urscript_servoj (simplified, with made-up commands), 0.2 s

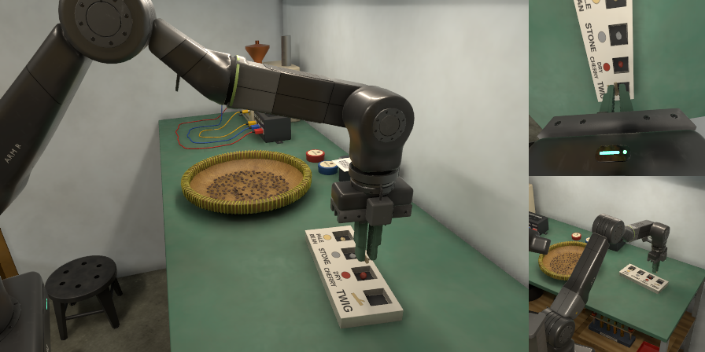R joints 19 56 49 0 75 -87, 668 -280 91, 0 1 -100, 93 -38 0, 9. Torso joints 417. Camera 295 -656 467, 42 81 -42, 88 -48 -5
servoj([0.3353, 0.9823, 0.8496, 0.0066, 1.3115, -1.5213])
rq_move(235)
set_torso([0.417])

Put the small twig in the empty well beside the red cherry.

servoj([0.3726, 1.0124, 0.8014, 0.0012, 1.3233, -1.5718])
rq_move(236)
